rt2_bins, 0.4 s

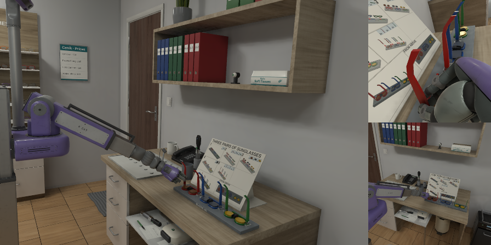R 714 -250 69, 80 3 -60, 3 -100 0, 2, tips 16 38 122, 24 55 121, 6 54 123, -8 28 65, -17 31 56. Base. Camera -144 -1488 618, 56 82 -15, 83 -56 4

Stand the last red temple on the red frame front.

0 126 128 128 128 128 128 241 128 124 129 128 131 128 128 131 129 128 129 129 128 128 127 128 128 128
